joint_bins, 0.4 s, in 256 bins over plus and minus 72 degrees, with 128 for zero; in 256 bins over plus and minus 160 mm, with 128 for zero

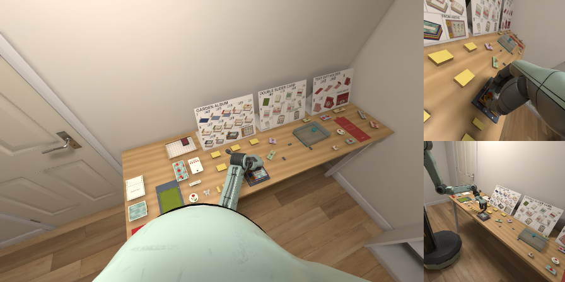R joints 28 6 97 -25 -74 41, 515 -311 81, 1 -2 -100, 36 -93 2, 28, tips 19 33 149, 31 80 150, 8 80 150, -13 48 79. Torso joints 754. Base. Head -10 52. Camera 104 -13 928, 61 -11 -79, -17 -98 0

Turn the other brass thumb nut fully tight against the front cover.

137 124 133 149 137 93 62 128 128 128 128 128 128 128 128 128 128 128 128 128 128 128 128 128 128
